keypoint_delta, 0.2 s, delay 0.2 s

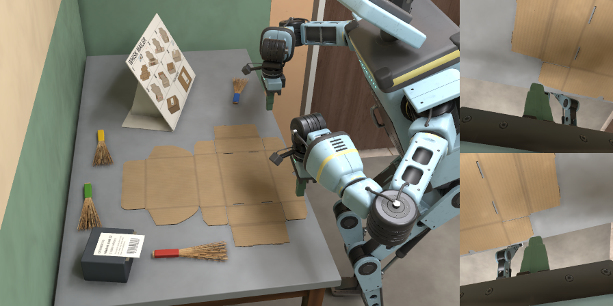R 158 940 1525, 0 100 -1, -13 1 99, 0. L 216 940 1086, 1 100 0, -12 0 99, 0. Base. Camera 1062, 1 60 80, 100 -2 0

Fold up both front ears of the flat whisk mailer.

R500583502501501500501501500 L498585495499500507500500498 B500500500
